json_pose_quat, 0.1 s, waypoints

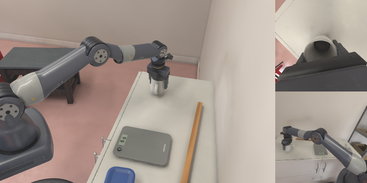R 776 77 57, 16 8 -98, 43 -90 0, 79. Camera 118 -759 764, 43 69 -58, 85 -52 2
{"arm": {"position": [0.776, 0.077, 0.057], "rotation": [0.021, -0.972, -0.218, -0.088], "gripper": 0.079}}

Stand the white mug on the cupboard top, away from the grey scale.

{"arm": {"position": [0.775, 0.077, 0.056], "rotation": [0.019, -0.972, -0.219, -0.088], "gripper": 0.069}}
